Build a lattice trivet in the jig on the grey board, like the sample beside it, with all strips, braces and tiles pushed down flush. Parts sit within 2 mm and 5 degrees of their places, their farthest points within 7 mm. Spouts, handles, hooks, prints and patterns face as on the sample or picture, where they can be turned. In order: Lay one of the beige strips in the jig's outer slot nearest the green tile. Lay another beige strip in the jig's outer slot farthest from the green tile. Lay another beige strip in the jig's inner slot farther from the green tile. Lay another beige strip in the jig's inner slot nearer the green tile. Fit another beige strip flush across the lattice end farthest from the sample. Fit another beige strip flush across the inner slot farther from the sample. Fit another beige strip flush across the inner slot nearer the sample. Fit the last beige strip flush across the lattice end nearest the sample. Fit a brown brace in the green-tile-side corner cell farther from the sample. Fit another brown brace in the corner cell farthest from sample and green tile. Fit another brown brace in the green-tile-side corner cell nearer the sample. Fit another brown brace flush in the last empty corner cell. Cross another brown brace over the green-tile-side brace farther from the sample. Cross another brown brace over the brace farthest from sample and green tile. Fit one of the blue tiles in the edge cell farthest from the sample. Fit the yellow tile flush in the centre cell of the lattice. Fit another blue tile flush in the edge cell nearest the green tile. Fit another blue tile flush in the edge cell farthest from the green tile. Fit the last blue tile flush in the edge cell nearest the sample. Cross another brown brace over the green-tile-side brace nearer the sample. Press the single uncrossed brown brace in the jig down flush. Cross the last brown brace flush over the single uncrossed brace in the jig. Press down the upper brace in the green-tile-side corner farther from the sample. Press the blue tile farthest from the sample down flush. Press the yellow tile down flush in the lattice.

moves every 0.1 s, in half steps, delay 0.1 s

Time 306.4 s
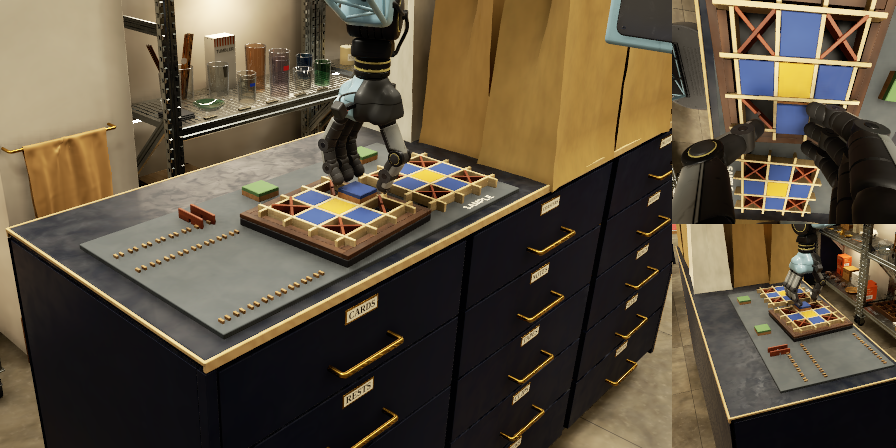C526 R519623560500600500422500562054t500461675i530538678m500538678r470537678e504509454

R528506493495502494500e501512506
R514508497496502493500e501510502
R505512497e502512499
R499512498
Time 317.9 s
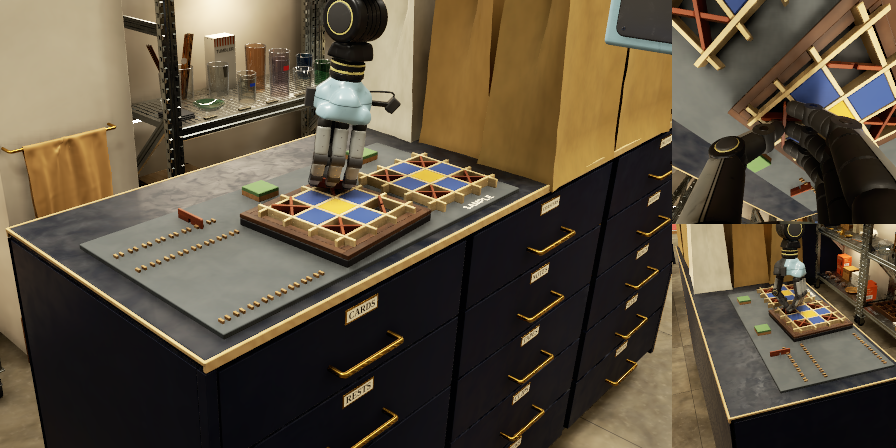C526 R501627570487599496512498401000t500488676i530511678m500511678r470510678e548450555

R507502501499500498500
R507504501500500496500
R503504501501500488500
R500504500502500486500
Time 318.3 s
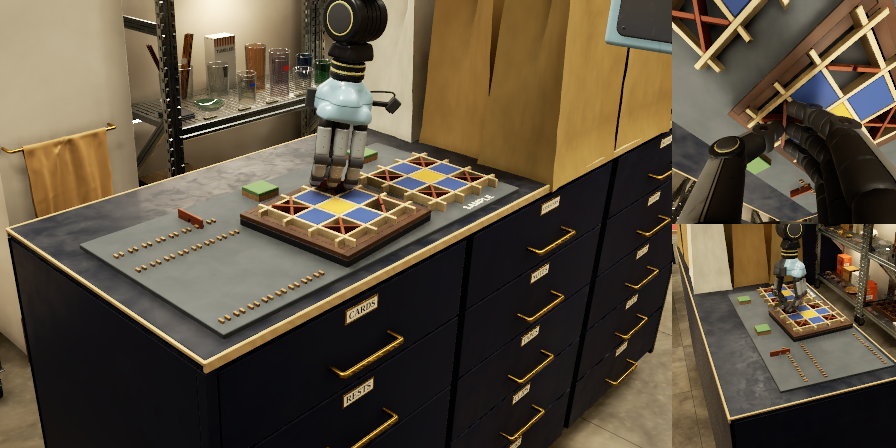C526 R502627570489599496512497401000t500488676i530511678m500511678r470510678e548451555

R496504500503500483500
R496504500502500486500
R497504499502500490500
R499506498
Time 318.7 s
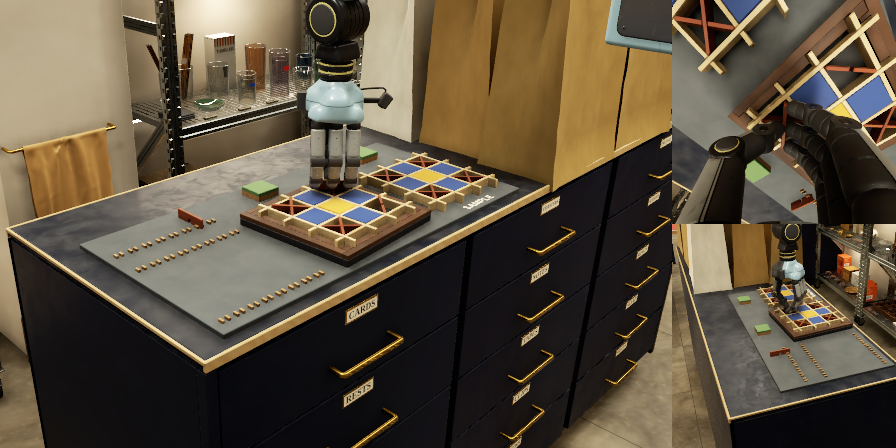C526 R501628570499600497511497401000t500488675i530511679m500511678r470510678e539452547

R500508500t500520490i500487494m500488495r500489495
hold
R498508501
hold
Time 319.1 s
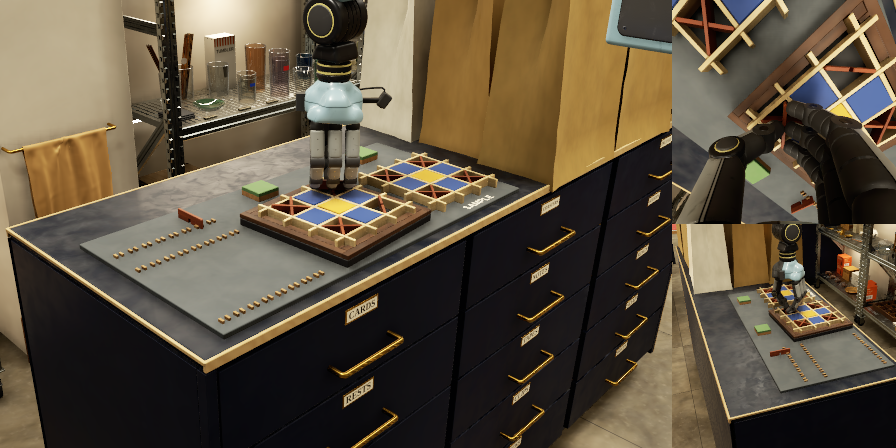C526 R501628570500600497511498401000t500488675i530511678m500511678r470510678e539452546

hold
R500506500t500513494i500491496m500492497r500492497
R500504500t500503498i500498499m500498499r500498499
Rt500499500i500501500m500501500r500501500
R498502501
R498486501t500499500i500501500m500501500r500501500
R499472503t500499500
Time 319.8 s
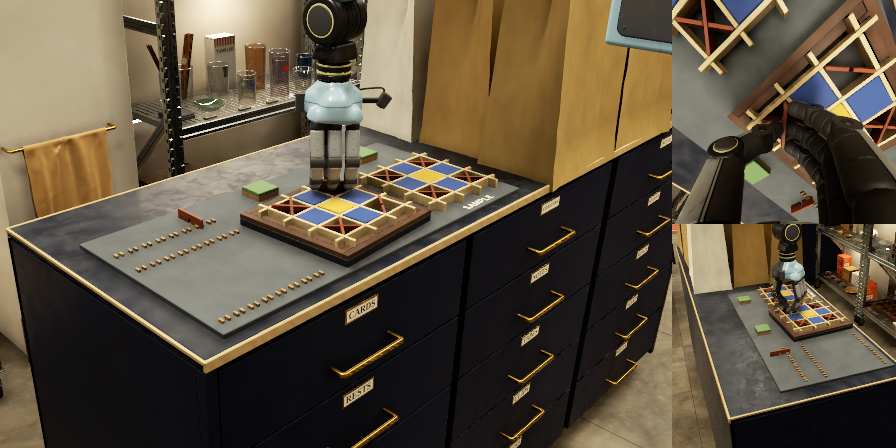C526 R501628570500600497511497401002t500487675i530513679m500512678r470512678e539452546

R499466512504500500500t500496500i500503500m500503500r500503500
R502474521510500502500t500493500i500507499m500507500r500507500
R501488529513500503500t500490500i500510499m500510500r500510500
R499498530514500502500t500488500i500511499m500512500r500512500
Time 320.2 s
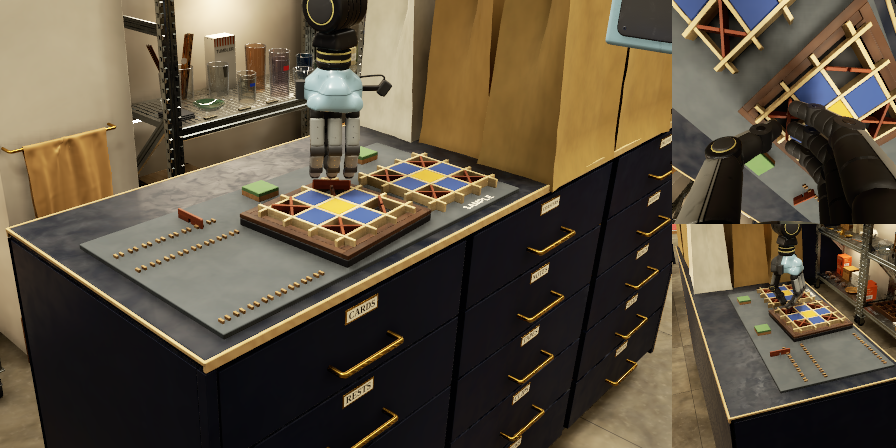C526 R501622573499600502511502401011t500482676i530517678m500517678r470516678e539447543

R500502518t500489500i500510500m500510500r500510500
R501504506i500506500
R500506500
R500506500
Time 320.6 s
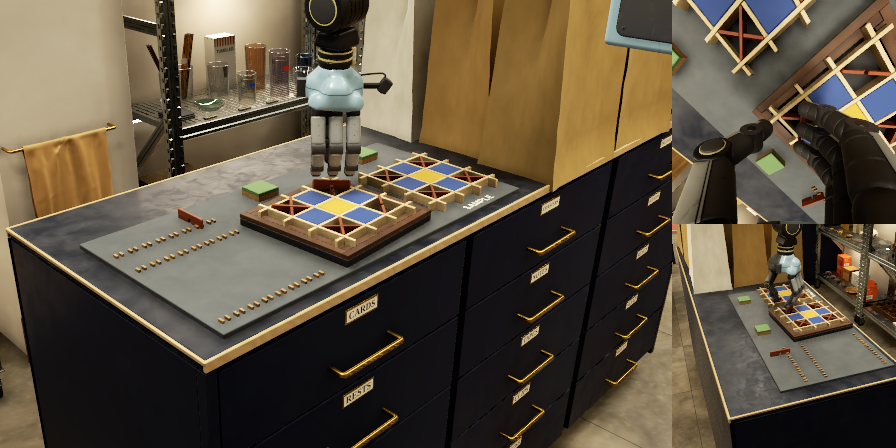C526 R501623576499600507511507401033t500471676i530528678m500528678r470527678e537448541

R500504500
R500504500
R500504500
R500506500
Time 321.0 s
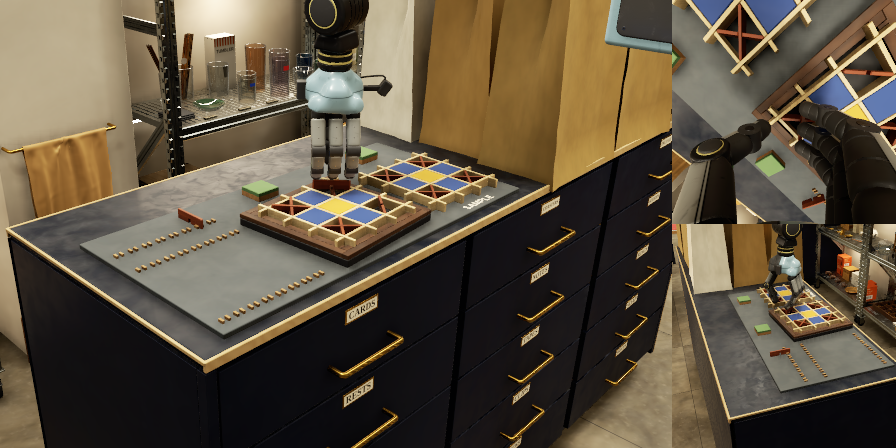C526 R501624576499600507511507401035t500470676i530528678m500528678r470527678e536448541

R500506500
R500508500r500501501
R500512500r500502501
R500518500
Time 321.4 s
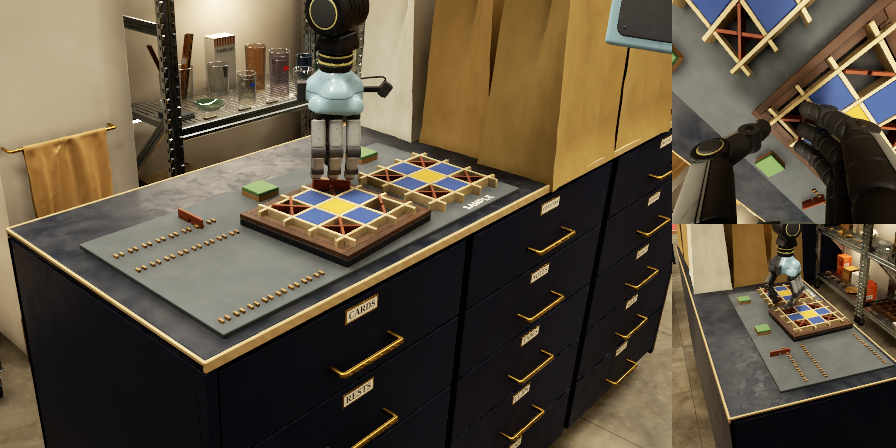C526 R501624576499600507512507401034t500470676i530528678m500527678r470526677e537449542

R499522498r500504502
R498522496r500506503
R500524496m500506502r500509504
R500528496i500502501r500511504
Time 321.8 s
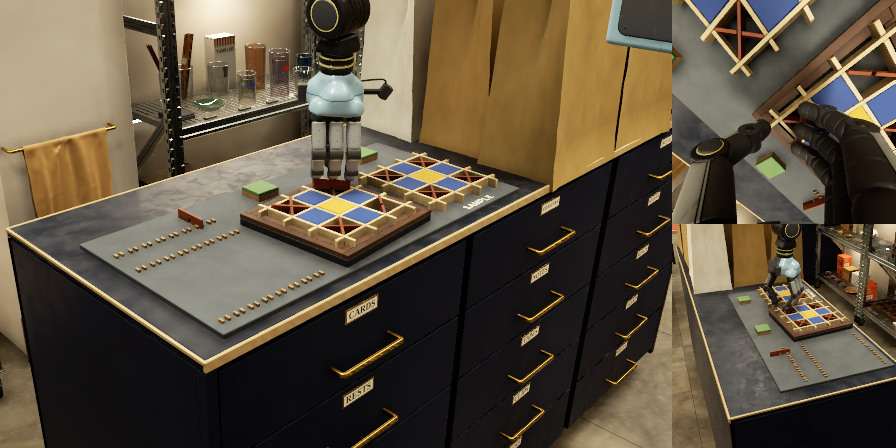C526 R501625577498600506512506401030t500470676i530526677m500524676r470521675e537450543

R499532494i500503501m500509503r500514505
R500532491m500510503
R499526498i500504502m500507502r500508502
R499532498m500508503r500509503
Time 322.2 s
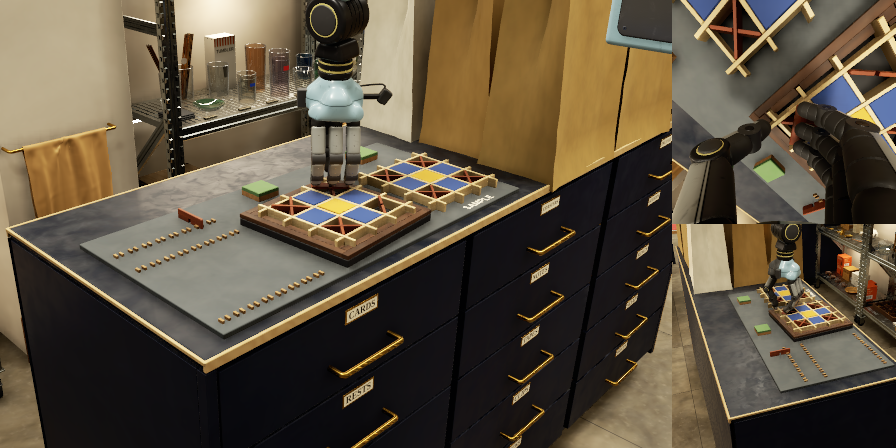C526 R501627577498600506512506401032t500470676i530525677m500525677r470525677e536452543

Ri500505503
Ri500506503m500509503r500510503
Ri500507503m500510504r500511504
Ri500507504m500511504r500512504
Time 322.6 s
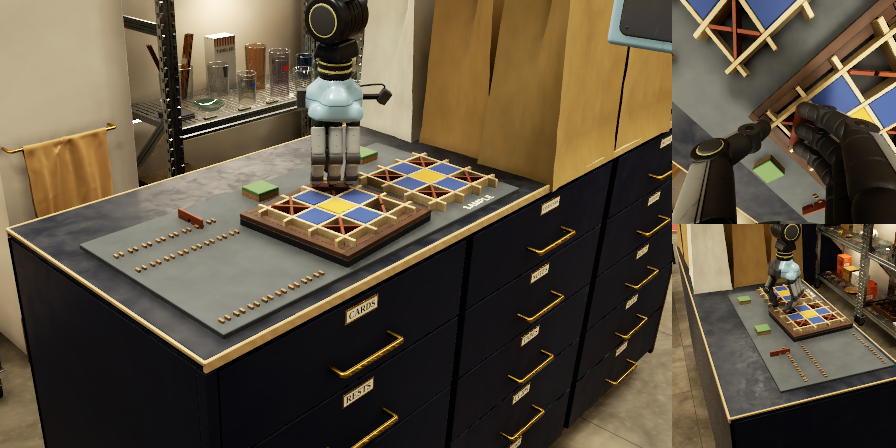C526 R501627577499600505512505401032t500470676i530525676m500525677r470525676e537452544

Ri500508504m500511504
Rm500511504r500513504
R500532496i500508504m500512504
R502534495i500508504r500513505
